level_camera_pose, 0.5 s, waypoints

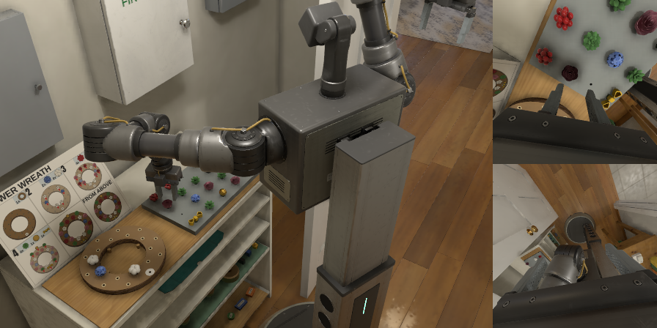R 524 545 1266, -10 99 -4, 61 3 -79, 110. L -301 1088 1220, -1 100 0, 97 0 -24, 43. Base. Camera 2031, -2 62 79, 100 3 0
R631636566490599496561503421110 L425772555499600500597500476043 B500500500

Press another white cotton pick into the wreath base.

L459772593500600500597500476043
